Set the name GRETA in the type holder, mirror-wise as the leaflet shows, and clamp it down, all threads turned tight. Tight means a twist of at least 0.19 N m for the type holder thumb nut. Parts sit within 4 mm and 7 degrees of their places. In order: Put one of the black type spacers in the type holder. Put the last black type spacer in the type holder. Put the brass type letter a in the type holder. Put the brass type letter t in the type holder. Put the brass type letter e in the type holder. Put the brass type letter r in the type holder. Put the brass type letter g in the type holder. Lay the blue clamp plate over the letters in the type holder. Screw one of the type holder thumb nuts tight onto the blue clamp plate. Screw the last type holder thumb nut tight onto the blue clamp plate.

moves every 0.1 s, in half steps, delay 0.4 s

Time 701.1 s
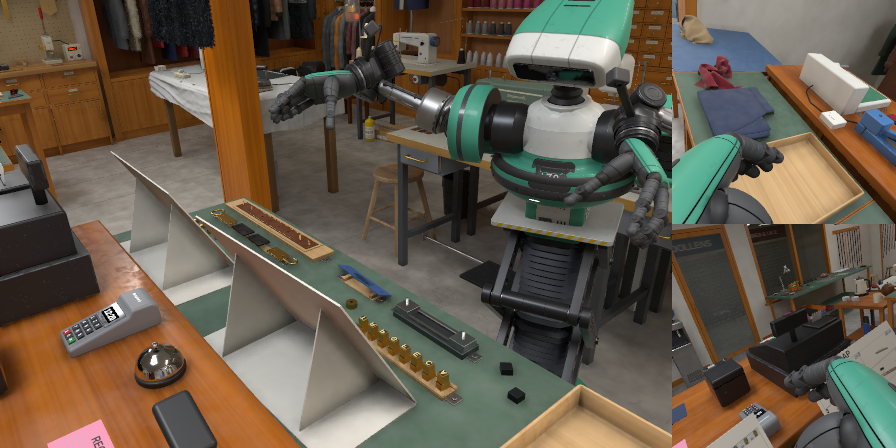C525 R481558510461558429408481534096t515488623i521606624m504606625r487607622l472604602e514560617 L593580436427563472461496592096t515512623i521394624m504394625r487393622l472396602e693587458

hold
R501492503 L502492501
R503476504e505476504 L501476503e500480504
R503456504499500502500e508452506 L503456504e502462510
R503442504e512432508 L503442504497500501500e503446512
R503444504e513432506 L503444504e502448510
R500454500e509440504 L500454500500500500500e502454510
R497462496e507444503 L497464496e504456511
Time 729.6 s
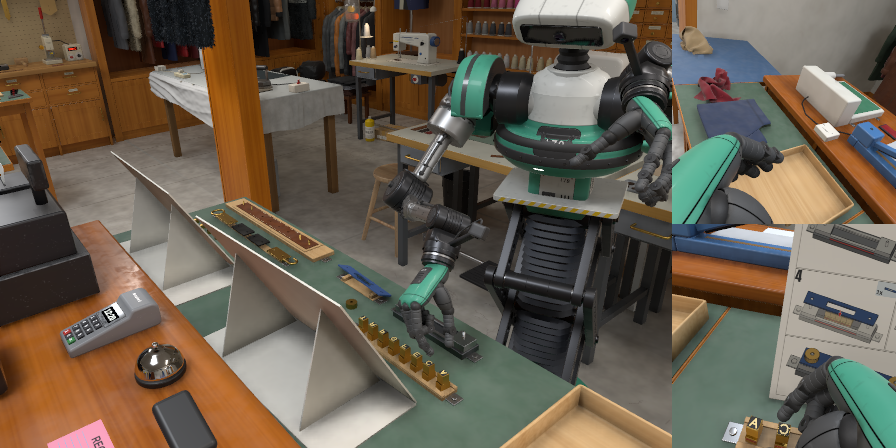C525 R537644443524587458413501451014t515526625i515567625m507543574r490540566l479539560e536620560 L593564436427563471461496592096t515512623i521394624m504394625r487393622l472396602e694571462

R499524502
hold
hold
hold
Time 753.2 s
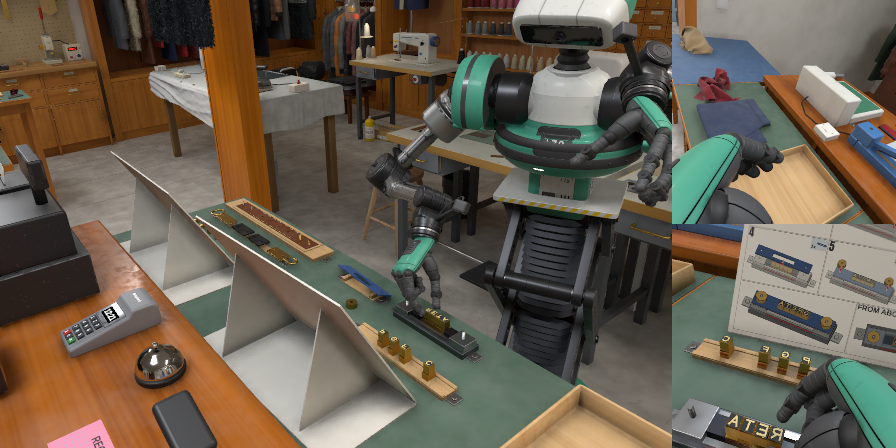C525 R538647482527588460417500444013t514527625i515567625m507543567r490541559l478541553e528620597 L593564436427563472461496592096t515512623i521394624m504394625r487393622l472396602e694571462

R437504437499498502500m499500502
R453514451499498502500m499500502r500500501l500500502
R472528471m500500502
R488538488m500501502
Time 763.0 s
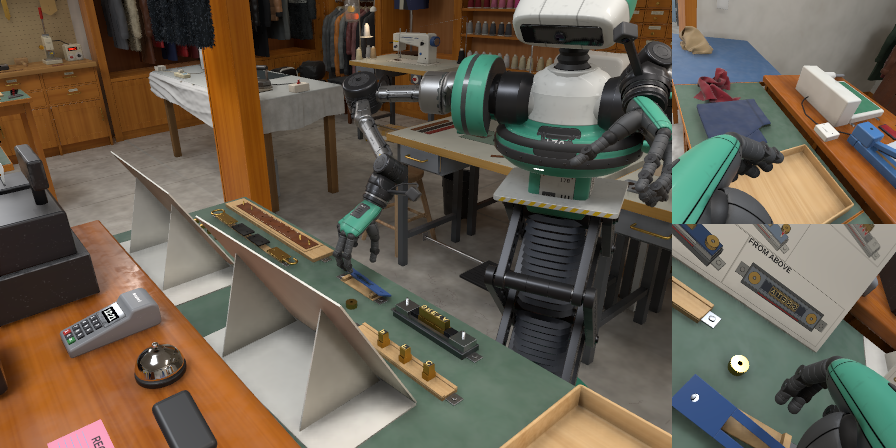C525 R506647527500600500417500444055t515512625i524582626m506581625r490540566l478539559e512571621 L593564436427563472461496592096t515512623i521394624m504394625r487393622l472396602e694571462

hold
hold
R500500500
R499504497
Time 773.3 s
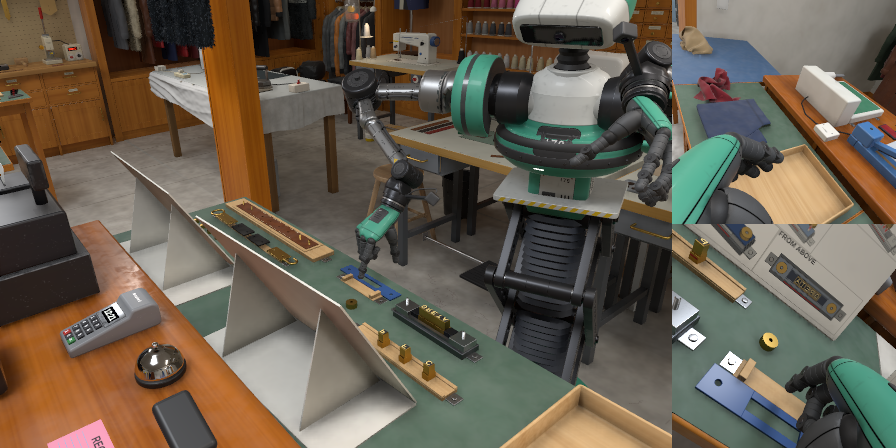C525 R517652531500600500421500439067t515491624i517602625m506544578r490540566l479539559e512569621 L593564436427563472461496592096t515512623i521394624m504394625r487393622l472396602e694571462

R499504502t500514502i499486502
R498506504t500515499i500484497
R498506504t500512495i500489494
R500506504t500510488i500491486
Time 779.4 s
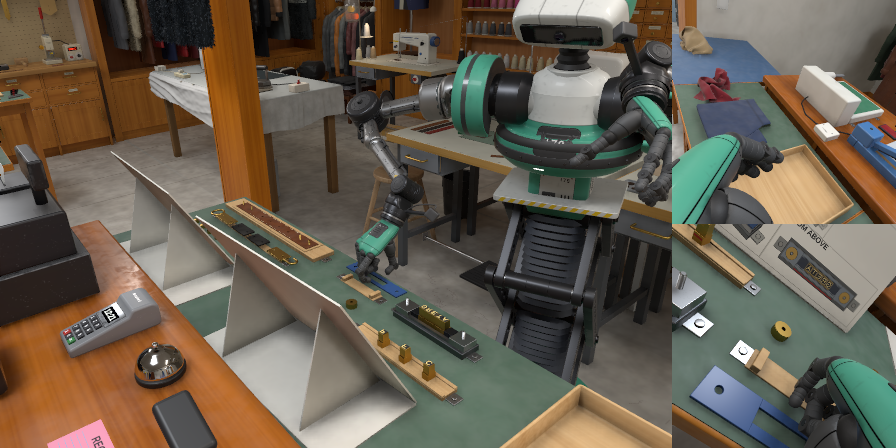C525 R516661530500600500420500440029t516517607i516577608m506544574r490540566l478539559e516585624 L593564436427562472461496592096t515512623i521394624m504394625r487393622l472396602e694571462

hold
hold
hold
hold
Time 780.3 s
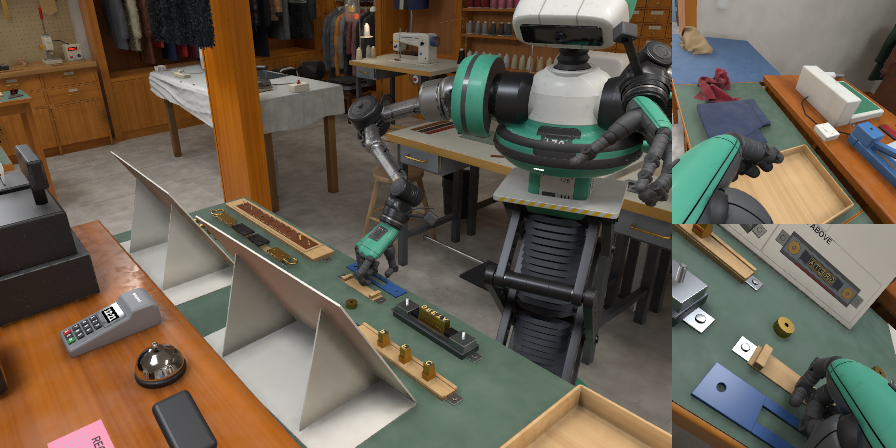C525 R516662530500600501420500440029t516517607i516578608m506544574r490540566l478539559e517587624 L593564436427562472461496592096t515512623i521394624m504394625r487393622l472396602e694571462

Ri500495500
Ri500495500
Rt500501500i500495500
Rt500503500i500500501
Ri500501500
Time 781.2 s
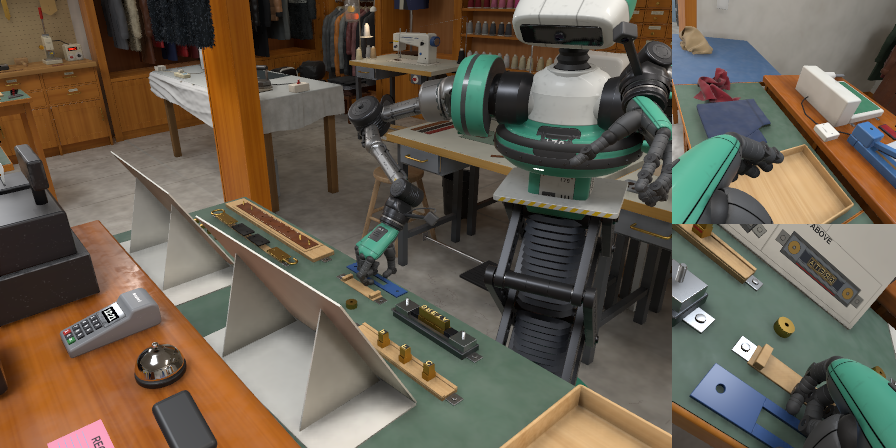C525 R516662530500600500420500440018t517523606i517569607m506544574r490540566l478539559e517588624 L593564436427563472461496592096t515512623i521394624m504394625r487393622l472396602e694571462

Rm500500498r500500498l500500498
Rt500504499m500500498l500500498
Ri501494498r500501498
hold
Rt500506498i501493497m500500498r500501498l500500499
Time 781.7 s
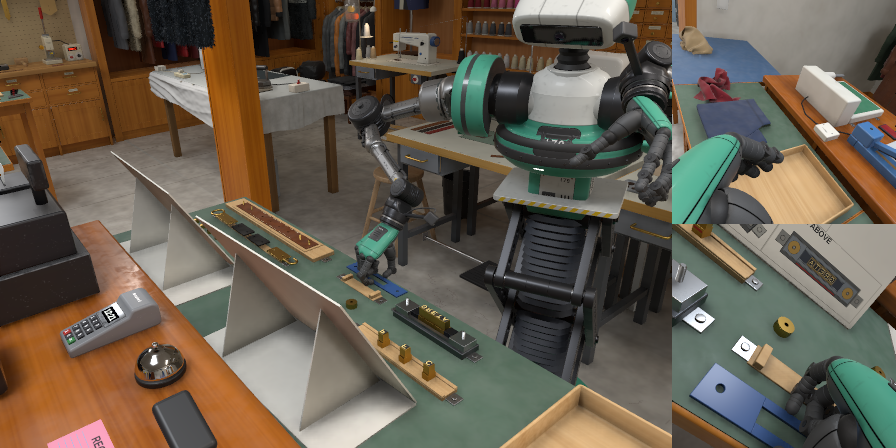C525 R516662530500600500420500440018t517524606i517568608m506544572r490541564l479540558e517587624 L593564436427562472461496592096t515512623i521394624m504394625r487393622l472396602e694571462

hold
Rt500507498i501491497m500500498r499500498l500501498
hold
R500500500t501508497i502490496m500500498
R500494500
R500486500t501510497i502489496r500501499l500500499
R498478499
R497474496t500511496i501488495m500501498r500501498l500500498
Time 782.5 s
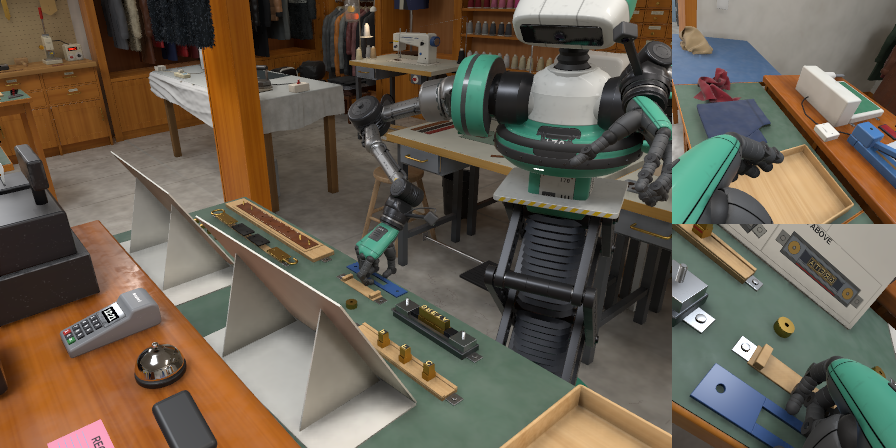C525 R516662530500600500420500440017t517524607i517568608m506544567r490541559l478541554e517587624 L593564436427562472461496592096t515512623i521394624m504394625r487393622l472396602e694571462

R492466489t500513495i502487494l501501499
R484460483
R483458481t500514494i502486494m500500499r500501499l500501499
R485466484
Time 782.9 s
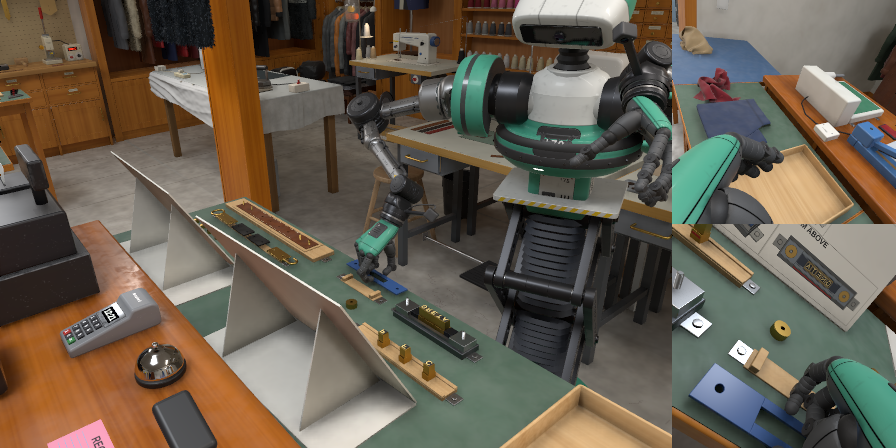C525 R516660530500600501420500440017t517524607i518568608m506544566r490542558l478541553e516585624 L593564436427563472461496592096t515512623i521394624m504394625r487393622l472396602e694571462

R492480489
hold
R500498500
hold
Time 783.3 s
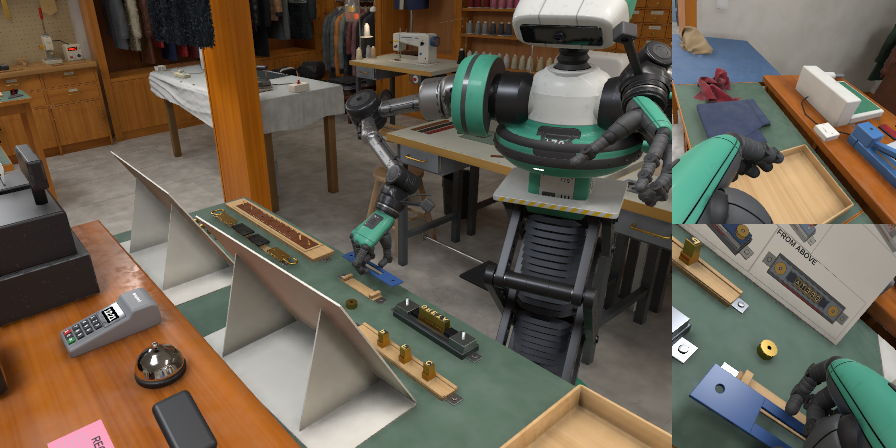C525 R513653527500600501420500440018t517524607i517568608m506545564r490543557l478542552e515583623 L593564436427562472461496592096t515512623i521394624m504394625r487393622l472396602e694571462

hold
R501478498
R504458491498500499500
R518452467e504550482
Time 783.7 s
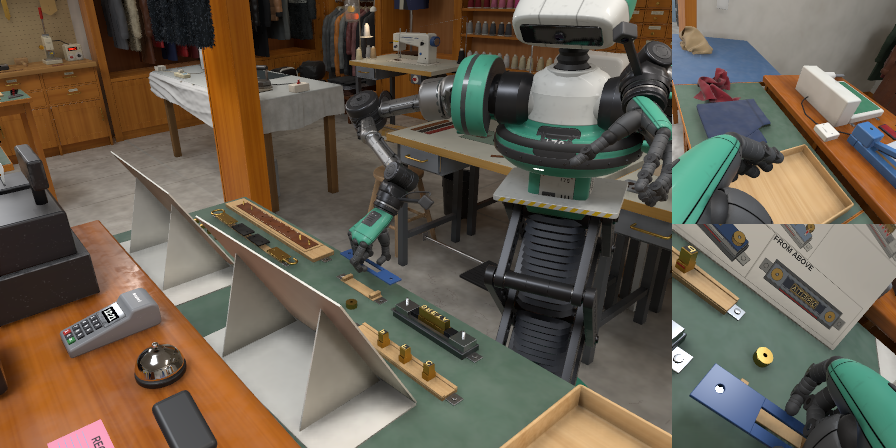C525 R512651526500600501420500440018t517524607i517568608m506545563r490543556l478542551e515583622 L593564436427563472461496592096t515512623i521394624m504394625r487393622l472396602e694571462

R535462437498498499500e518622453
R549478412e526652413
R555490400e528630385
R562500394500498500500e523594373
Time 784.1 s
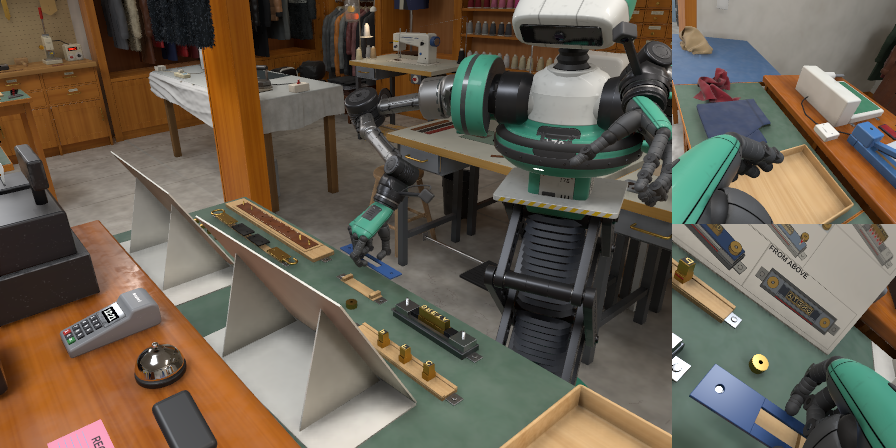C525 R513646525500600500420500441018t517524607i517568608m506545563r490543556l478542551e514581622 L593564436427563472461496592096t515512623i521394624m504394625r487393622l472396602e694571462

R562498394e522564375
R559496395497498501500e527546380
R557498399497498501500
R555504404
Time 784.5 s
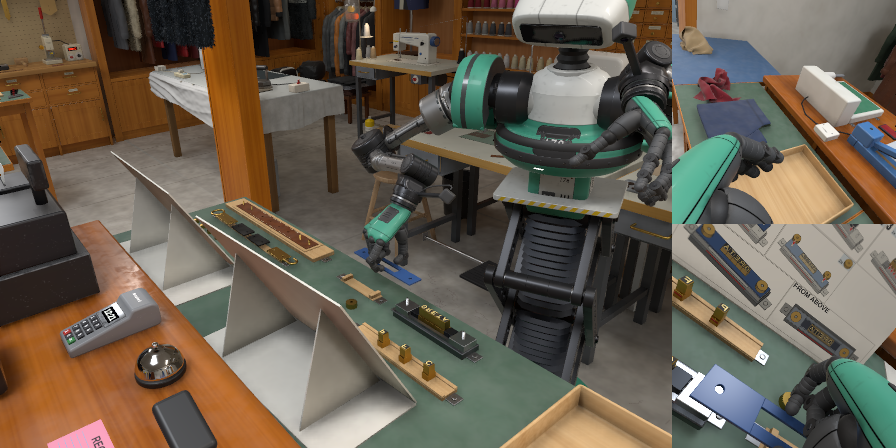C525 R522642508501600499420500440018t517524607i517568608m506545563r490543556l478542551e518606607 L593564437427563471461496592096t515512623i521394624m504394625r487393622l472396602e694570462

R549510412
R534522439
R518532467
R504528491
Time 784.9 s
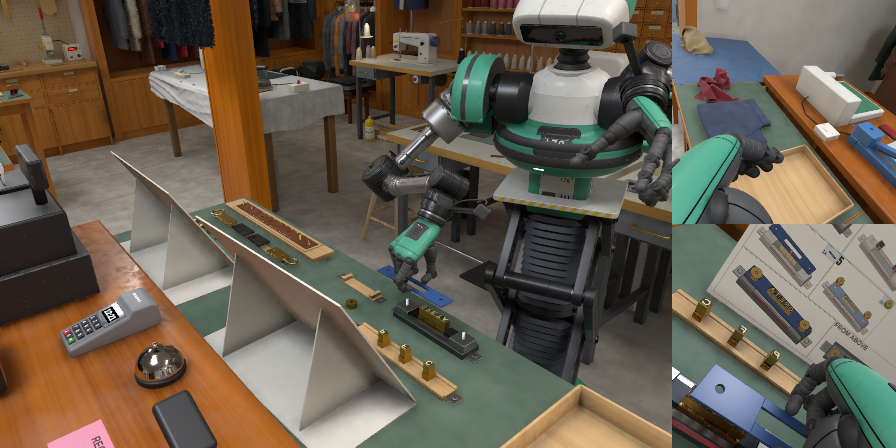C525 R534643487500600499421500439018t517524607i517568609m506545563r490543556l478542551e524617582 L593564436427563471461496592096t515512623i521394624m504394625r487393622l472396602e694571462

R500512500
hold
hold
hold
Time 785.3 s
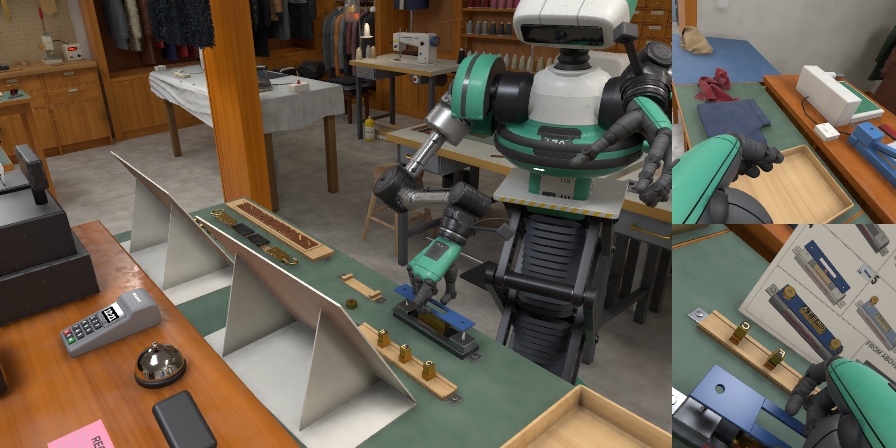C525 R540648475500600499421500439018t517524607i517568609m506545563r490543556l478542551e531620569 L593564436427563472461496592096t515512623i521394624m504394625r487393622l472396602e694571462

R502498501498498499500
R505500504497498496500
R505502507
R504506506497500496500
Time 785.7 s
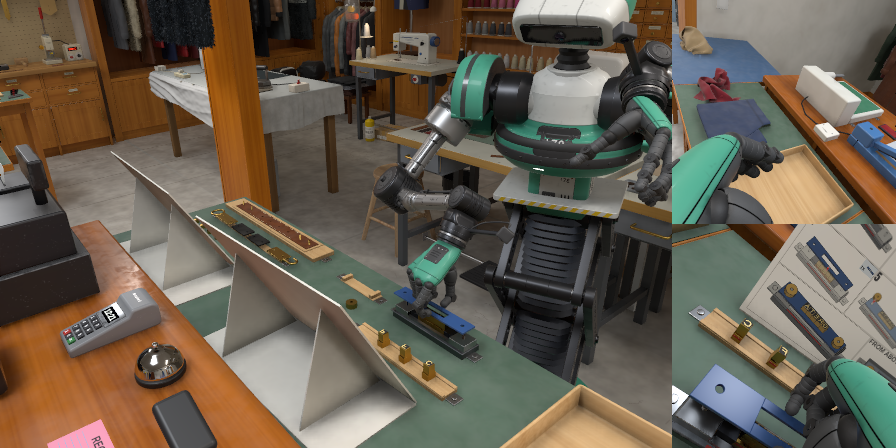C525 R540648476500600498421499439018t517524607i517568609m506545563r490543556l478542551e531620569 L593564436427563472461496592096t515512623i521394624m504394625r487393622l472396602e694571462

R503506504
R501508503
R502508501
R500510500
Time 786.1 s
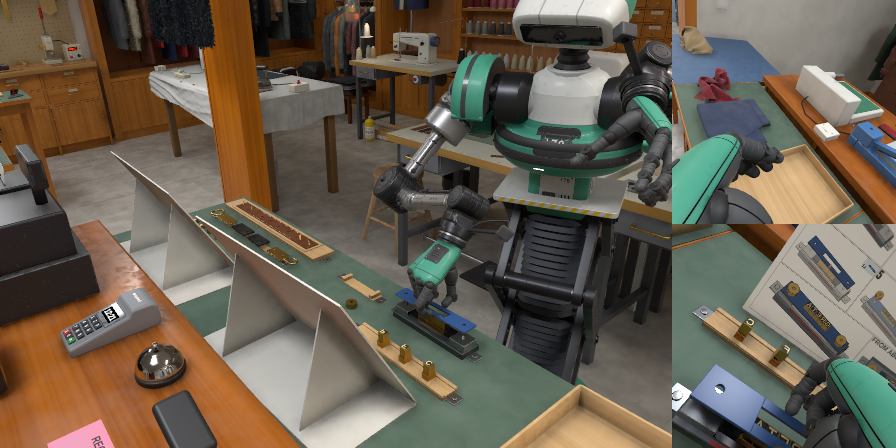C525 R541649476502600497421500438018t517524607i517568609m506545563r490543556l478542551e531621571 L593564436427563472461496592096t515512623i521394624m504394625r487393622l472396602e694571462

R500510500
R500510500
R500510500
R500510500
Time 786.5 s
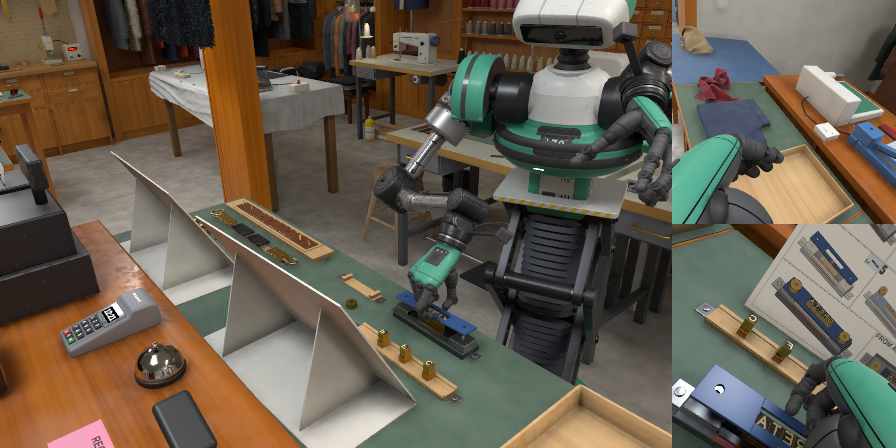C525 R541651476503600496421500438018t517524607i517568609m506545563r490543556l478542551e531621572 L593564436427563472461496592096t515512623i521394624m504394625r487393622l472396602e694571462

R500498500
hold
hold
hold
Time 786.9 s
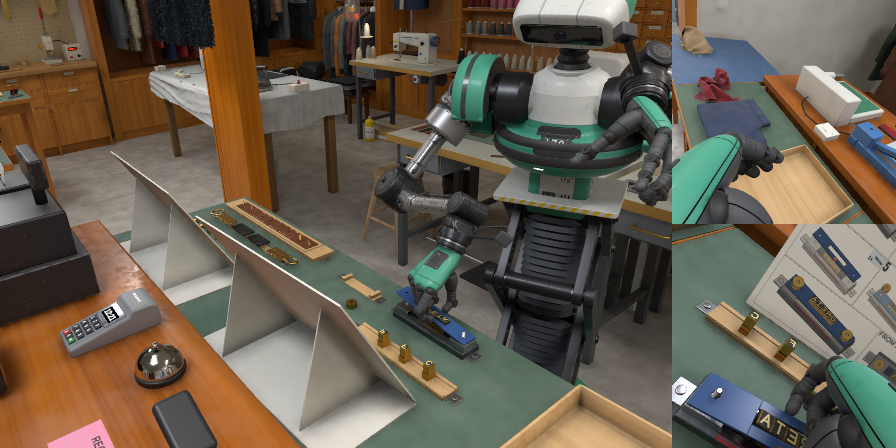C525 R541652476503600496421499438018t517524607i517568608m506545563r490543556l478542551e532622572 L593564437427562472461496592096t515512623i521394624m504394625r487393622l472396602e694571462

hold
hold
hold
R499494502493500497500
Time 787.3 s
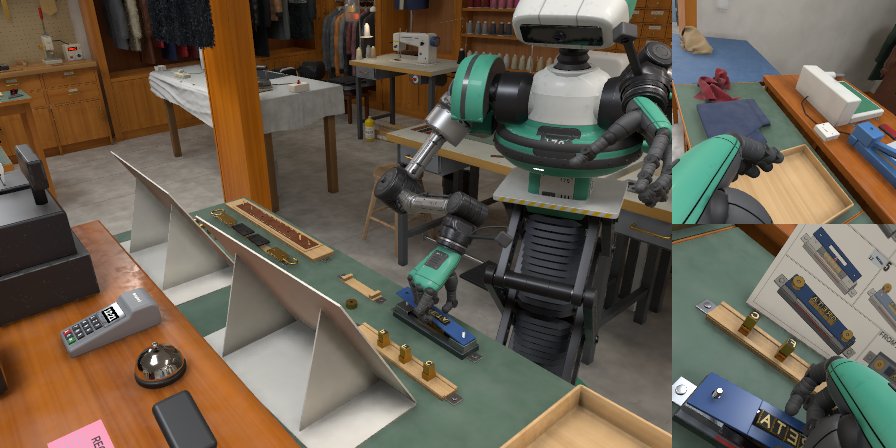C525 R541652476503600496421500438017t517524607i517568609m506545563r490543556l478542551e532622572 L593564436427563472461496592096t515512623i521394624m504394625r487393622l472396602e694571462

R498488504487502494500
R500486504485502490500
R500486504486502491500
R499490502491500496500
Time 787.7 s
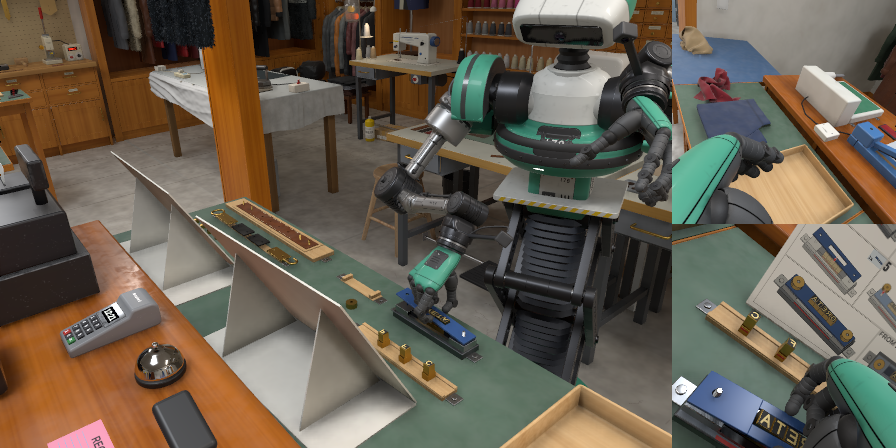C525 R541652476503600496421500438017t517524607i517568609m506545563r490543556l478542551e532622572 L593564436427562472461496592096t515512623i521394624m504394625r487393622l472396602e694571462

R500496500496500498500
hold
hold
hold
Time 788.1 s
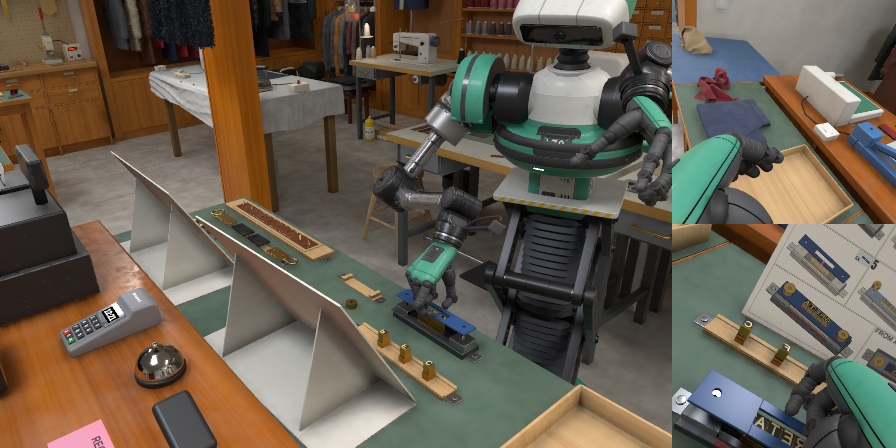C525 R541650477508599487420499439017t517524607i517568609m506545563r490543556l478542551e531622577 L593564436427562472461496592096t515512623i521394624m504394625r487393622l472396602e694571462

hold
R500500500
R500502500
hold
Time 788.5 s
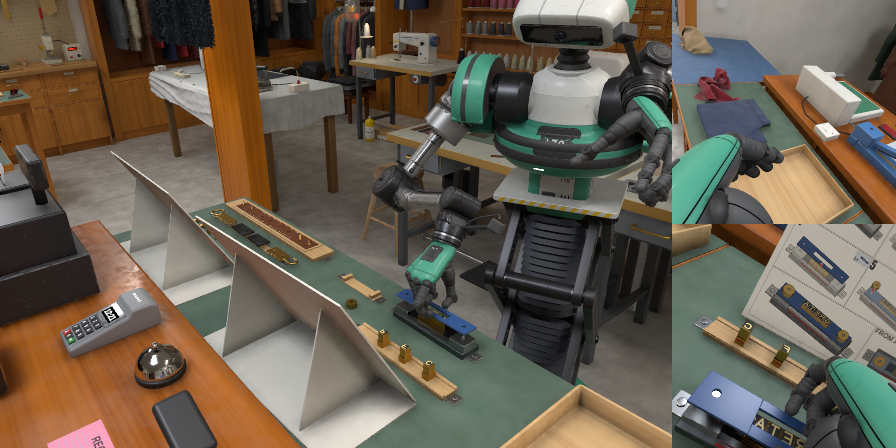C525 R541650476509599485420498440017t517524607i517568609m506545563r490543556l478542551e531622578 L593564436427563472461496592096t515512623i521394624m504394625r487393622l472396602e694571462

R502502501
R500502500
R500504500
R500502500
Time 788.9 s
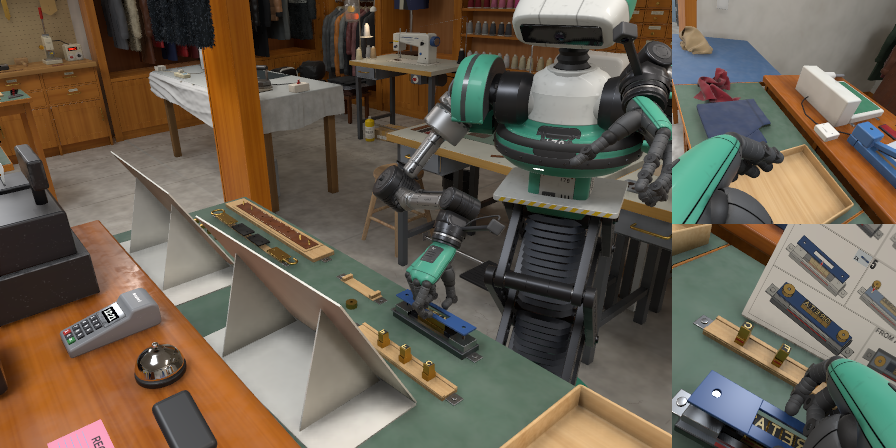C525 R541650476509599485420498440017t517524607i517568609m506545563r490543556l478542551e531623578 L593564436427563472461496592096t515512623i521394624m504394625r487393622l472396602e694571462

R502502501
R503502499
R501502498
R500502500
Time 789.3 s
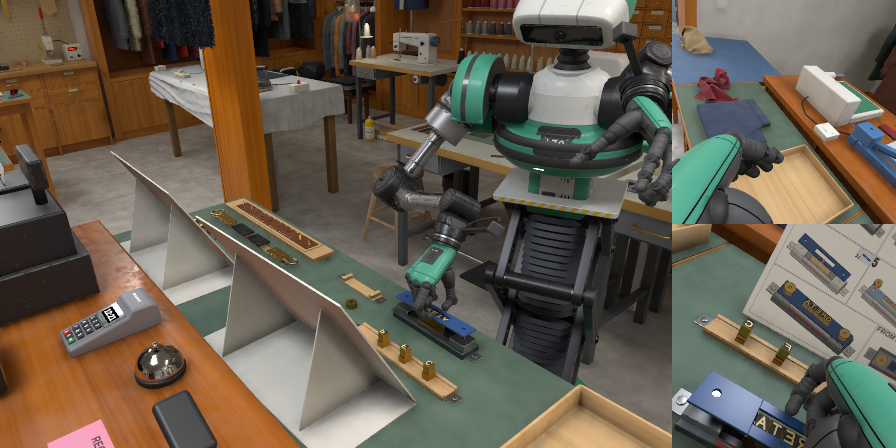C525 R541651476509599485420498440017t517524607i517568609m506545563r490543556l478542551e531623578 L593564436427563472461496592096t515512623i521394624m504394625r487393622l472396602e694571462

R500502500
R500504500
hold
R502502501
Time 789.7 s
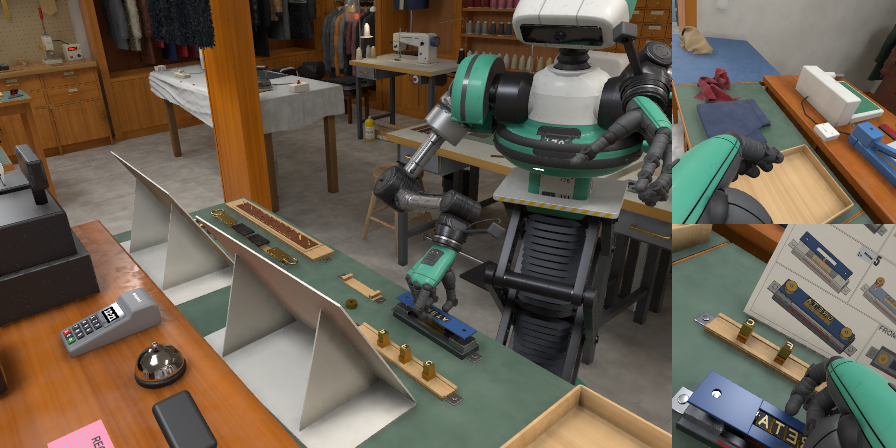C525 R541652476509599485420498440017t517524607i517568609m506545563r490543556l478542551e531623578 L593564436427563472461496592096t515512623i521394624m504394625r487393622l472396602e694571462

R502502501
R503504499t499514495i503485493m500500499r500500499
hold
R501502498
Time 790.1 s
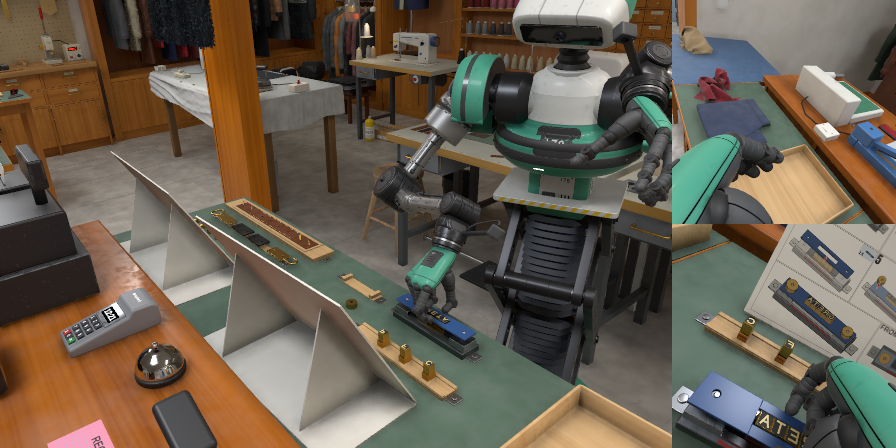C525 R541652476509599485420498440017t517524607i517568609m506545563r490543556l478542551e531623578 L593564436427563472461496592096t515512623i521394624m504394625r487393622l472396602e694571462

R501502498
hold
hold
R501502498
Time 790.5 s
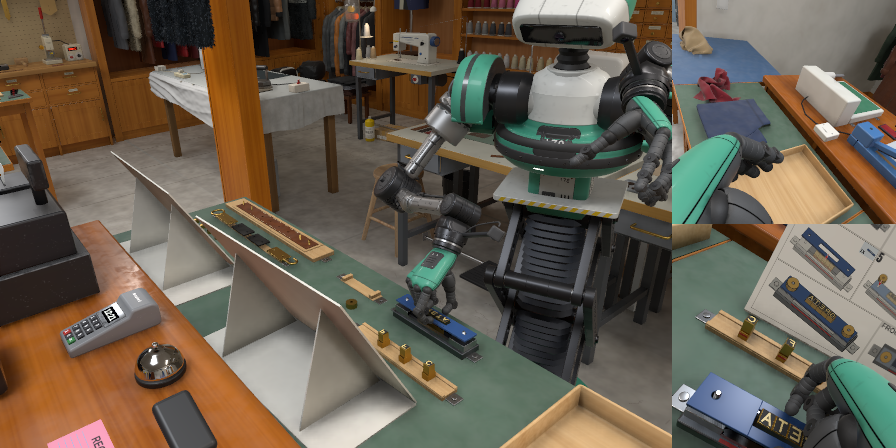C525 R542653476509599485420498440017t516524607i517568609m506545563r490543556l478542551e532623578 L593564437427563472461496592096t515512623i521394624m504394625r487393622l472396602e694571462

hold
hold
hold
hold
R501500498
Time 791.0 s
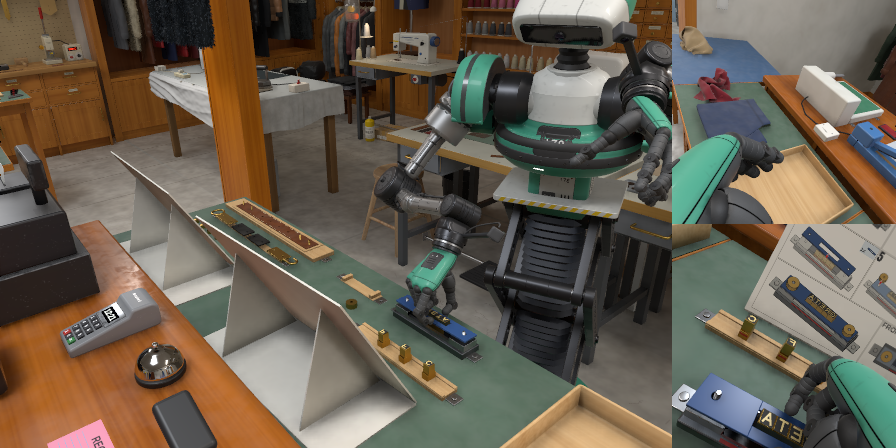C525 R542653476509599485420498440018t516524608i517568609m506545562r490543556l478542551e532623578 L593564437427563472461496592096t515512623i521394624m504394625r487393622l472396602e694571462

R501502498
hold
R503502499
Rt501514494i502486493
hold
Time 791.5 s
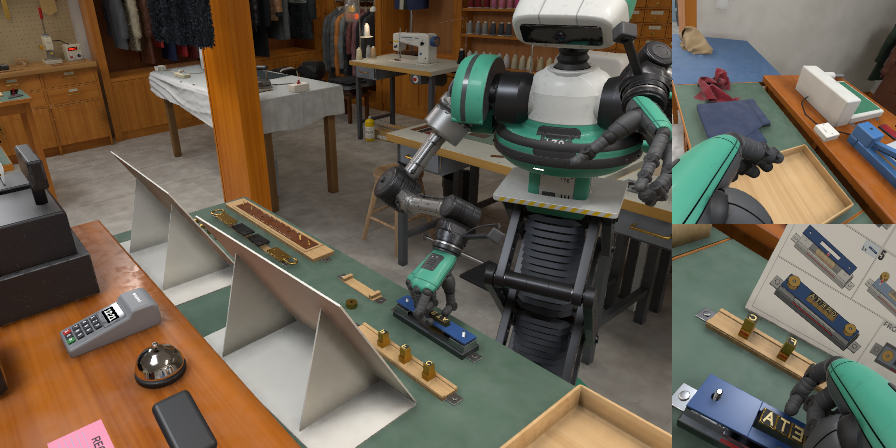C525 R542654476509599485420498440018t516524608i517568609m506545562r490543556l478542551e532623578 L593564437427563472461496592096t515512623i521394624m504394625r487393622l472396602e694571462

hold
R501500498
hold
hold
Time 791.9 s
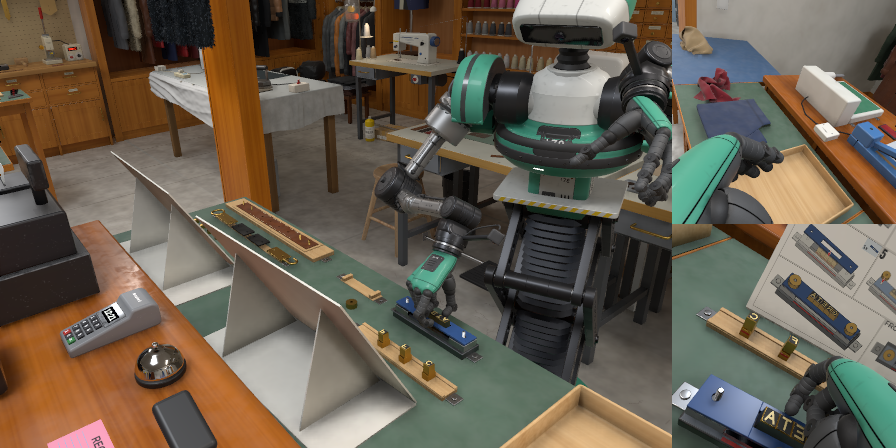C525 R542655476509599485420498440017t515524608i517568609m506545562r490543556l478542551e532624578 L593564436427563472461496592096t515512623i521394624m504394625r487393622l472396602e694571462

R501502498
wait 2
R500502500
hold
R500504500t503514494
hold
